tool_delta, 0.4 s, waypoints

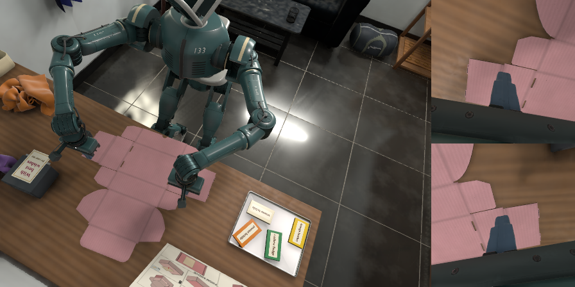R -373 877 414, 0 100 1, -95 0 32, 0. L -11 880 292, 0 100 0, -95 0 32, 0. Base. Camera 974, 10 87 49, 99 -11 0

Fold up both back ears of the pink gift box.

R520503572500501501500 L522500569500501501500
